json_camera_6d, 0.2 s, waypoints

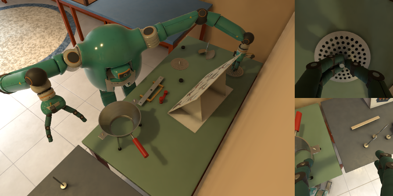R -332 125 830, 32 86 39, -81 47 -35, 126, tips 0 -75 146, 12 74 147, -12 74 147. L 587 -198 1350, 2 63 77, -32 74 -60, 0, tips 0 9 145, 12 -7 146, -12 -8 146. Base. Camera 967, -2 -62 -78
{"right": {"position": [-0.332, 0.125, 0.830], "rotation": [0.489, 0.205, -0.848, -0.810, 0.467, -0.354], "gripper": 0.126, "thumb": [0.000, -0.075, 0.146], "index": [0.012, 0.074, 0.147], "middle": [-0.012, 0.074, 0.147]}, "left": {"position": [0.587, -0.198, 1.350], "rotation": [0.949, 0.233, -0.213, -0.315, 0.737, -0.597], "gripper": 0.000, "thumb": [0.000, 0.009, 0.145], "index": [0.012, -0.007, 0.146], "middle": [-0.012, -0.008, 0.146]}, "base": [0.000, 0.000, 0.000]}

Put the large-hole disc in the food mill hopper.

{"right": {"position": [-0.332, 0.125, 0.830], "rotation": [0.489, 0.205, -0.848, -0.810, 0.467, -0.354], "gripper": 0.126, "thumb": [0.000, -0.075, 0.146], "index": [0.012, 0.074, 0.147], "middle": [-0.012, 0.074, 0.147]}, "left": {"position": [0.586, -0.219, 1.324], "rotation": [0.940, 0.253, -0.230, -0.341, 0.730, -0.592], "gripper": 0.000, "thumb": [0.000, 0.003, 0.142], "index": [0.012, -0.003, 0.144], "middle": [-0.012, -0.003, 0.144]}, "base": [0.000, 0.000, 0.000]}
